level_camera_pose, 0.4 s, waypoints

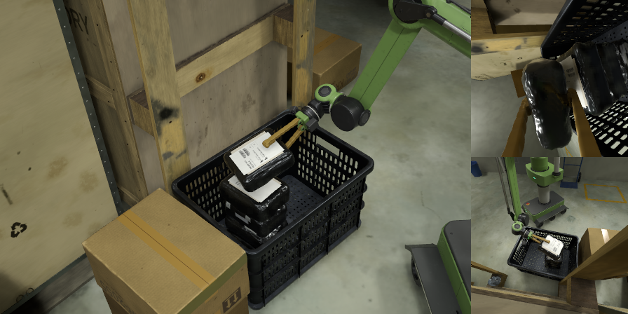R 52 1183 1310, -75 38 -54, 31 93 22, 76. Camera 1614, -4 68 74, 100 6 0
R513796577425538446531593522076

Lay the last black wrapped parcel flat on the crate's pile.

R512803577425538446531593522073
